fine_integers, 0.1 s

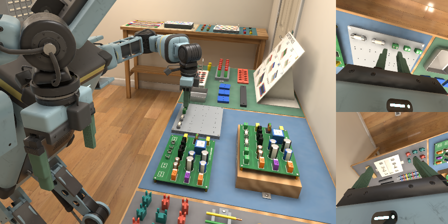R 380 -282 1118, 0 0 -100, 0 100 0, 110. L 404 407 922, -1 0 -100, -11 99 0, 27. Base. Camera 664 -589 1423, -29 83 -47, 94 33 2
37990,-28224,111820,4,31405,23,11000,40433,40705,92215,1760,-31315,-4,2700,0,0,0

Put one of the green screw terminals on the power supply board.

37997,-28218,111817,8,31404,10,11000,39434,44324,92216,1773,-31306,-70,2700,-6,11,0
